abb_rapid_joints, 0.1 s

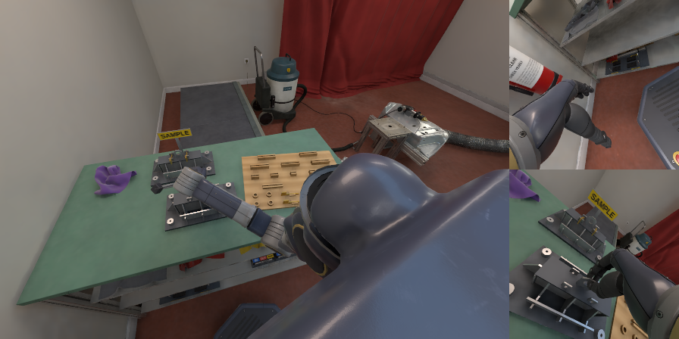R joints 19 26 -38 87 -16 -77 48, 575 -202 999, 9 -5 -99, 88 -47 10, 0, tips 15 40 124, 23 54 125, 6 53 125, -10 42 56, -22 42 51. L joints -26 -31 8 36 17 31 4, 92 271 616, 0 0 -100, -100 0 0, 96, tips 15 12 123, 21 -106 124, 4 -106 125, -13 -107 122, -28 -104 102. Torso joints 745. Base. Head -45 48. Camera 88 -55 1605, 48 -47 -74, -70 -71 0
T_ROB_R: MoveAbsJ [18.6,25.7,-37.5,86.5,-15.7,-77.2,47.8], vmax, fine, tool0;
T_ROB_R: g_MoveTo 0.0;
T_ROB_R: Set_thumb [15.1,40.0,123.9];
T_ROB_R: Set_index [23.4,53.8,125.3];
T_ROB_R: Set_middle [6.1,53.4,125.4];
T_ROB_R: Set_ring [-10.3,41.9,56.0];
T_ROB_R: Set_little [-22.0,41.9,51.1];
T_ROB_L: MoveAbsJ [-26.2,-31.1,7.7,36.4,16.7,30.5,3.8], vmax, fine, tool0;
T_ROB_L: g_MoveTo 96.0;
T_ROB_L: Set_thumb [15.0,12.0,123.1];
T_ROB_L: Set_index [21.1,-105.7,124.2];
T_ROB_L: Set_middle [4.0,-106.2,125.3];
T_ROB_L: Set_ring [-12.5,-106.9,121.5];
T_ROB_L: Set_little [-28.2,-104.4,102.2];
Set_torso [745.5];
Set_base [0.0,0.0,0.0];
Set_head [-44.7,47.9];

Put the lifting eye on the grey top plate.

T_ROB_R: MoveAbsJ [18.6,25.2,-37.6,86.0,-16.0,-76.2,48.1], vmax, fine, tool0;
T_ROB_R: Set_thumb [16.5,59.0,116.0];
T_ROB_R: Set_index [21.3,43.9,121.3];
T_ROB_R: Set_middle [5.3,43.4,120.4];
T_ROB_R: Set_ring [-10.5,42.1,55.8];
T_ROB_R: Set_little [-21.3,41.1,50.8];
